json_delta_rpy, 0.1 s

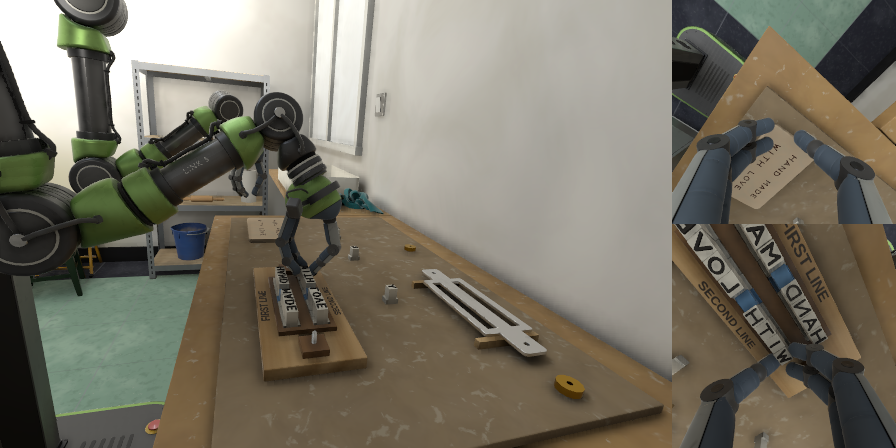R 488 -186 858, -5 2 -100, -88 47 5, 7, tips 0 -13 145, 12 13 147, -12 9 145. L 407 289 896, 0 -1 -100, 83 56 0, 21, tips 0 20 146, 12 -19 147, -12 -18 147. Base. Camera 380 -706 1080, 28 92 -27, 96 -27 7

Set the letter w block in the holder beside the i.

{"right": {"grip": 0.02, "thumb": {"thumb_x": 0.0, "thumb_y": -3.8, "thumb_z": 1.9}, "index": {"index_x": 0.0, "index_y": 4.0, "index_z": 2.0}, "middle": {"middle_x": 0.0, "middle_y": 1.7, "middle_z": 0.9}}}
